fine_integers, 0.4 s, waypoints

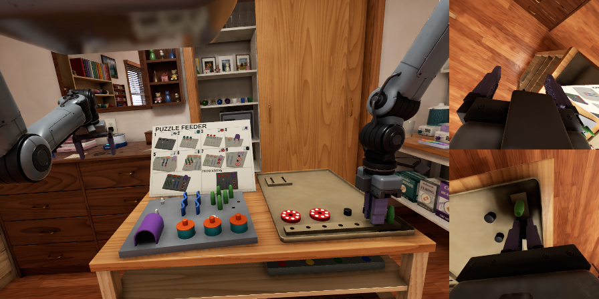R 172 -505 35, 0 0 -100, -100 9 0, 15. L 543 326 193, 28 8 -96, 30 -95 1, 94. Base. Camera -300 -103 361, 97 -6 -23, -8 -99 -8
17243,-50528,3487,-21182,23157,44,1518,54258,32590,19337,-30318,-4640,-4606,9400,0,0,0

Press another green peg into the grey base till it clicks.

17240,-50534,4888,-21185,23161,22,845,54238,32613,19349,-30317,-4640,-4606,9400,5,5,0
